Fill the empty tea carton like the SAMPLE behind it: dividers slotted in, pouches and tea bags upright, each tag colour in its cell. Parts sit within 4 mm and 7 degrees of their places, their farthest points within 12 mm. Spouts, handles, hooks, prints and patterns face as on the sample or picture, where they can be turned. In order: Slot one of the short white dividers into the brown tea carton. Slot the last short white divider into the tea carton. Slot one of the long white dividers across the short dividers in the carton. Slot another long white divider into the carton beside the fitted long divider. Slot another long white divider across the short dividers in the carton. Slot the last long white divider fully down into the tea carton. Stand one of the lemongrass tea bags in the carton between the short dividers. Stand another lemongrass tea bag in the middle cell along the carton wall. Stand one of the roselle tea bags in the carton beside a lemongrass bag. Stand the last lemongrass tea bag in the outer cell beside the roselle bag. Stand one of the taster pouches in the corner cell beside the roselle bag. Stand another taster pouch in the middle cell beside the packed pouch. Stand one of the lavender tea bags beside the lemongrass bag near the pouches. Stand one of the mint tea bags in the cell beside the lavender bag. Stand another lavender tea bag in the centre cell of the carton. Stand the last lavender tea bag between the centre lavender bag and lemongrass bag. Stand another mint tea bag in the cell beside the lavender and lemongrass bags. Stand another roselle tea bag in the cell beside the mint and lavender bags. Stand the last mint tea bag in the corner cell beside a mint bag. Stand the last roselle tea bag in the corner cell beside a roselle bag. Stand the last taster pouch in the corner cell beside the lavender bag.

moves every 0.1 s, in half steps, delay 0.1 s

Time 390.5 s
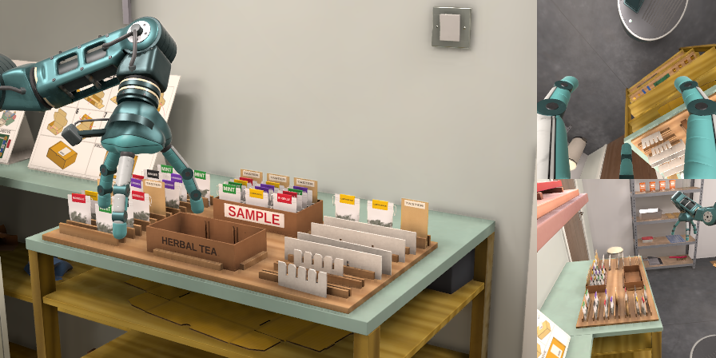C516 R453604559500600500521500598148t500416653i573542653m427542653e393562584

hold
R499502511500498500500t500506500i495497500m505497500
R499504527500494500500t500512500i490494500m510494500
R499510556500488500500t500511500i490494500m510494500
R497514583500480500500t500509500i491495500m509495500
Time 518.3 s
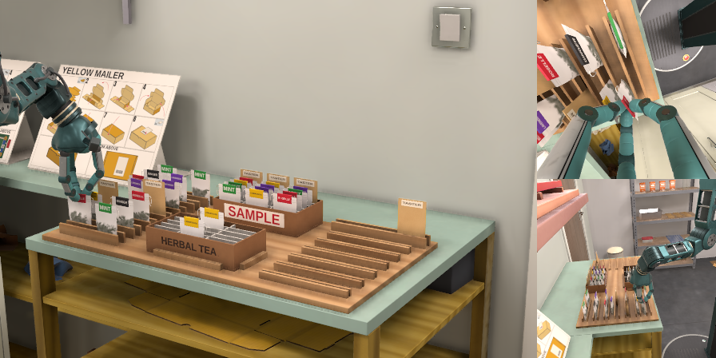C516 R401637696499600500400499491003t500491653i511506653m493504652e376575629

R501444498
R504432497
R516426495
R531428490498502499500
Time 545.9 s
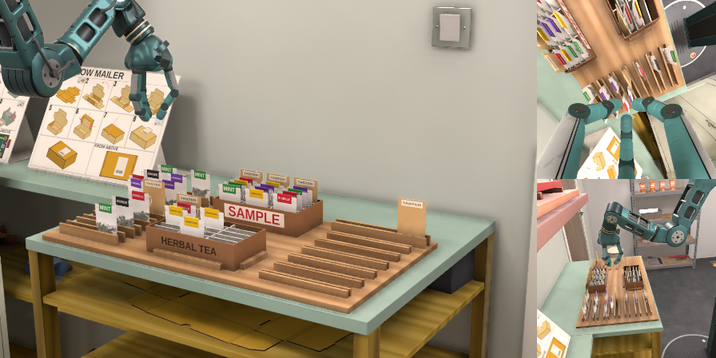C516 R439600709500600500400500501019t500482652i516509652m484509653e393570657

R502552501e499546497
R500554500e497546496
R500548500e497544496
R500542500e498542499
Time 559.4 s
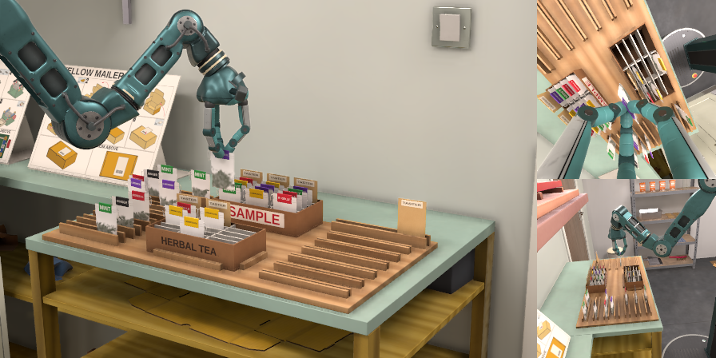C516 R480609668499600496400499507000t500492651i509505653m494504651e416590645

R533518432
R521536457498498499500
R509552480
R501556494
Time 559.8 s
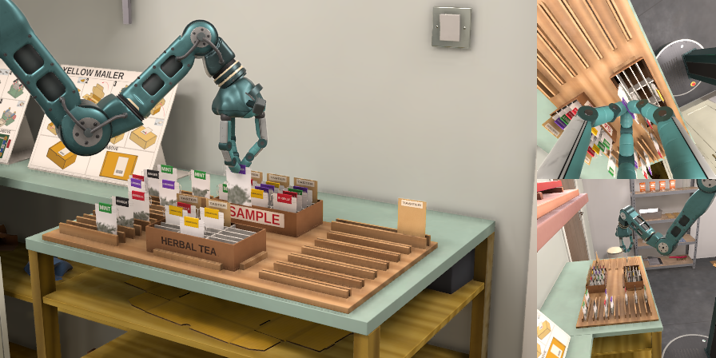C516 R487615654499600495400499506000t500492651i509505653m494504651e416592639

R499538502
R499516502
hold
hold
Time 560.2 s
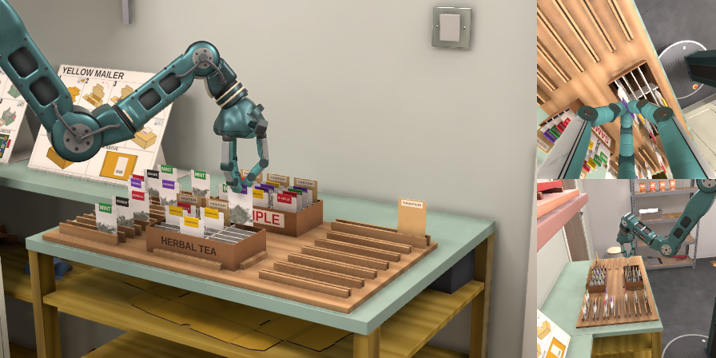C516 R487622654499600494400500506000t500492651i509505653m494504651e414593638

hold
R501506503496504503500
R503514504494506503500
R503522504495504502500
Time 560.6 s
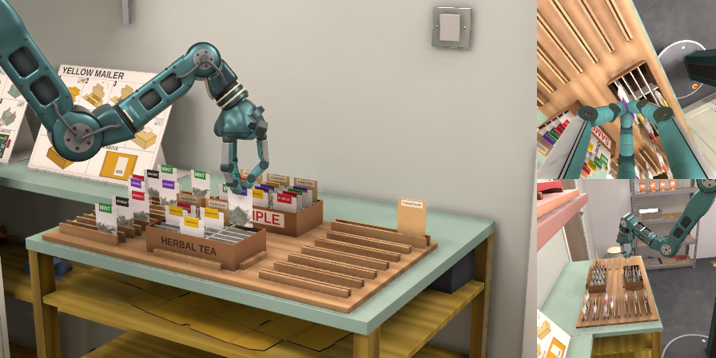C516 R487623655498600492400498508000t500492651i509505653m494504651e414592639

R501530503496502500500
R499540502
R500544500
R500544500
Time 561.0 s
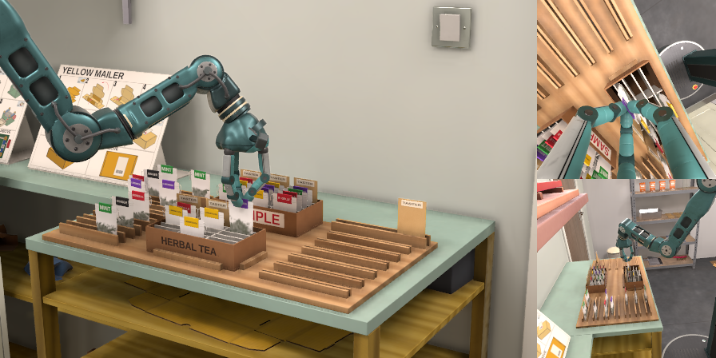C516 R487631655498599490400498509000t500492651i509505653m494504651e412593639

R500538500
R500524500t500503498i491495494m506497496
R499510502t500498500i498499497m499501499
Rt500494501i503502499m494503501
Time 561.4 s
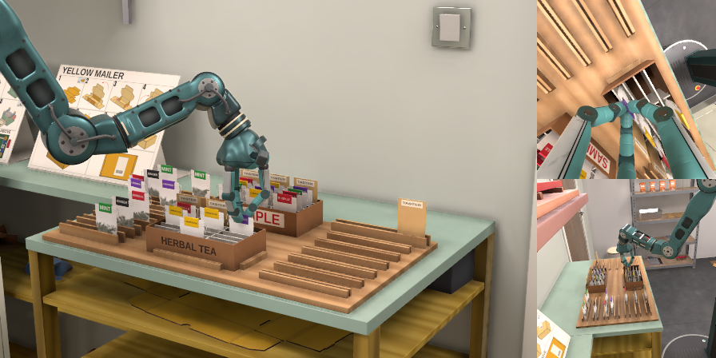C516 R487637655498599490400499509001t500491651i509505653m493504651e411594639

Ri503502500m494504502
R500500500t500495501i503502500m494504501
Rt500498501m497502501
Ri501500500m499500500
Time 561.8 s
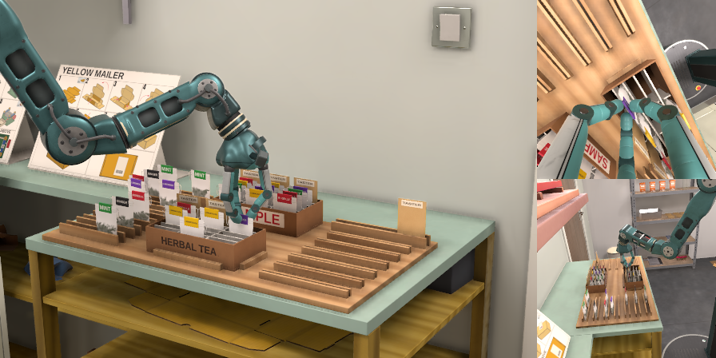C516 R487637655498599490400499509013t500485652i513507652m487507652e411594639

hold
R500498500t500501500
R500484500
R498468504t500497500i502501500m498501500
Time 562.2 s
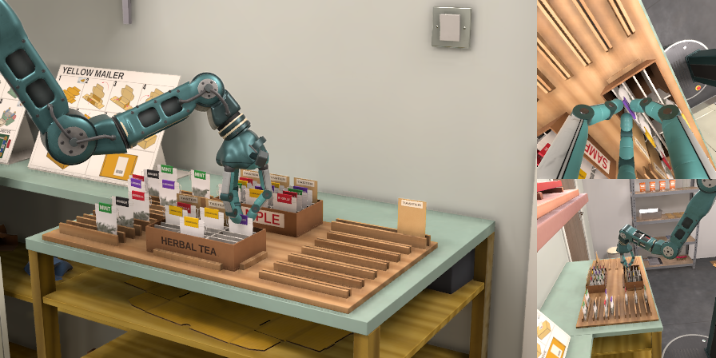C516 R487636655498599490400499509013t500486653i513507652m487507653e411594639

R495454518t500496500i503502500m497502500
R489452537502502501500
R480466565
R475486587503500499500
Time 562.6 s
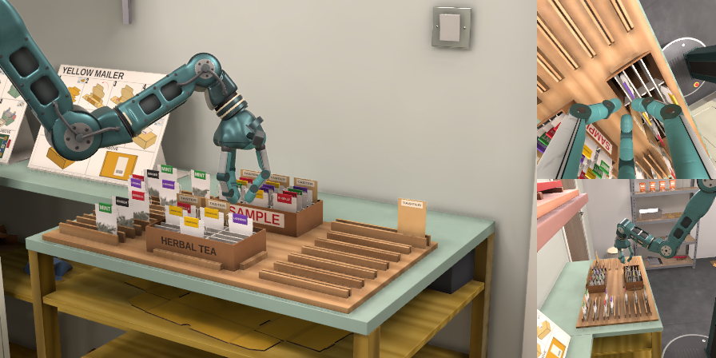C516 R485627663498600491401499510019t500482653i516509652m484509652e413592643

R472496596503500499500
R472500596503502499500
R472498596504502500500
R472500596504502500500
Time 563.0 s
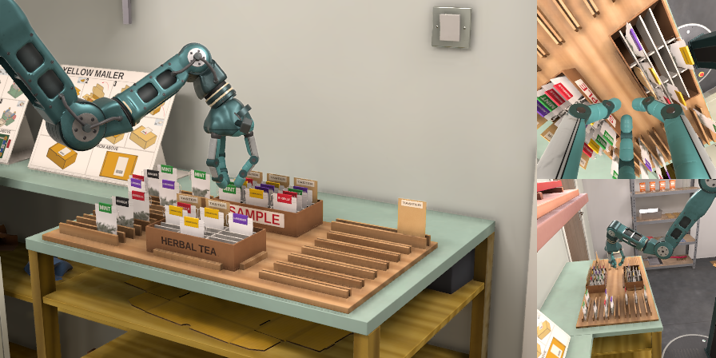C516 R478626684498600493401499511020t500482653i516509652m484509653e412590652

R472498596
R472500596503500499500
R471500598505500498500
R471498598
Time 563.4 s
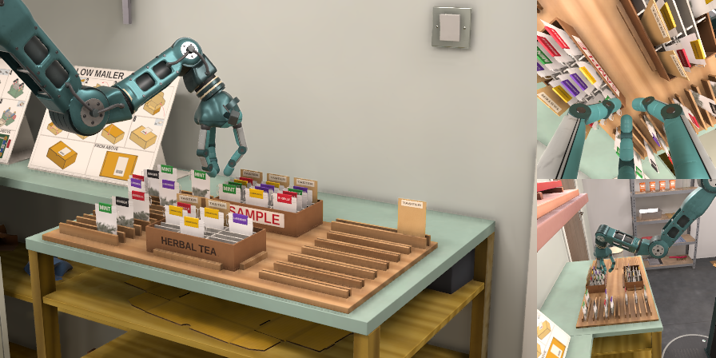C516 R472626705499600496401500511020t500482653i516509652m484509653e412585663

R472498596504502500500
R473498595504502500500
R471500594
R472500592504500497500
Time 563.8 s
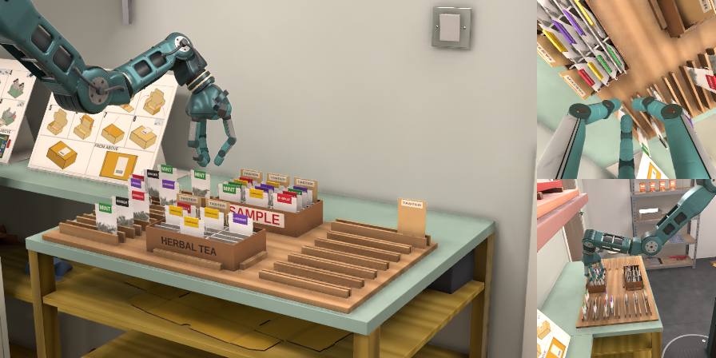C516 R466626726499600498401499512020t500482653i516509652m484509653e411576676

R476498576
R482498557503502499500
R492498532
R498500512502500501500
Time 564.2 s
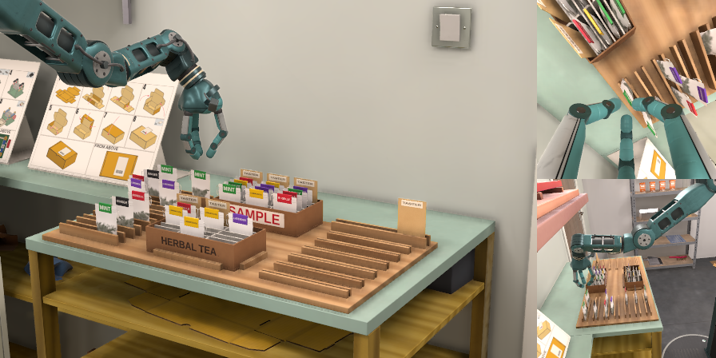C516 R462626739500600499401500513020t500482653i516509652m484509653e411567685

hold
hold
hold
R500512500
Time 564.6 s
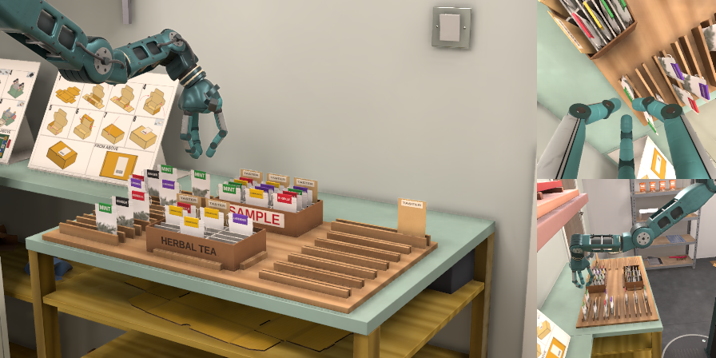C516 R462626739500600500401500513020t500482653i516509652m484509653e411566685

R500528500501498498500
R498542499
R496548498t500504500i498499500m503499500
R498538499t500506500i496498500m504497500
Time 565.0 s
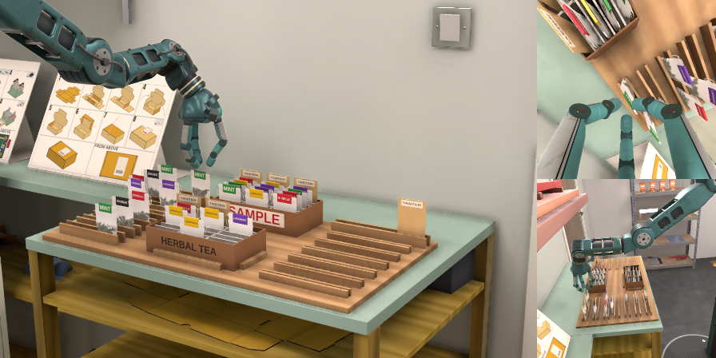C516 R462634739500600500401500512019t500482653i516509652m484509653e411567685

R500524500t500506500
R500512500t500506500i496498500m505497500
Rt500506500i496498500m505497500
Rt500506500i496498500m505497500
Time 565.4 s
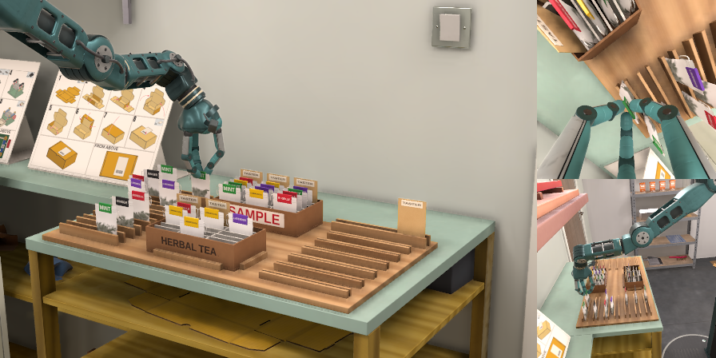C516 R462637739500600500401500512007t500490653i512507653m490506653e411566686

Rt500501500i499500500m505497500
R500500500t500502499i498499499
Rt500505497i494496497m505497497
R500498500t500509495i489494494m508496494
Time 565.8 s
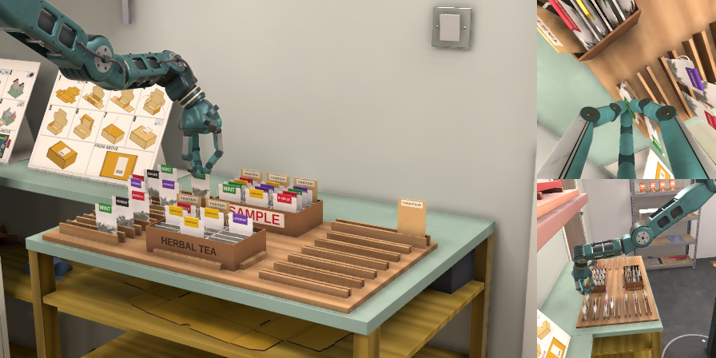C516 R462637739500600500401500512003t500492653i511507653m493504653e411566686

R500482500t500511495i487492493m511494492
R500462500t500510495i488493493
R500442500
R498432495
